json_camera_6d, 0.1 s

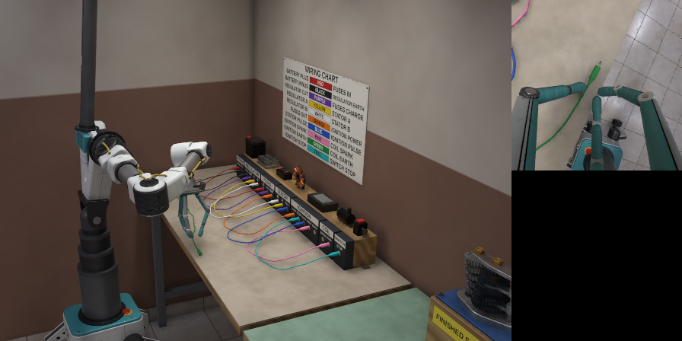R -226 229 2096, 11 99 1, -94 11 -32, 16, tips 0 -26 200, 8 4 199, -7 4 200. Base. Camera 997, 0 -94 -34
{"arm": {"position": [-0.226, 0.229, 2.096], "rotation": [0.320, -0.031, -0.947, -0.941, 0.109, -0.322], "gripper": 0.016, "thumb": [0.000, -0.026, 0.200], "index": [0.008, 0.004, 0.199], "middle": [-0.007, 0.004, 0.200]}, "base": [0.000, 0.000, 0.000]}

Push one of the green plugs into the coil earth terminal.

{"arm": {"position": [-0.214, 0.266, 2.086], "rotation": [0.317, -0.032, -0.948, -0.941, 0.115, -0.318], "gripper": 0.016, "thumb": [0.000, -0.027, 0.200], "index": [0.007, 0.004, 0.199], "middle": [-0.007, 0.004, 0.200]}, "base": [0.000, 0.000, 0.000]}
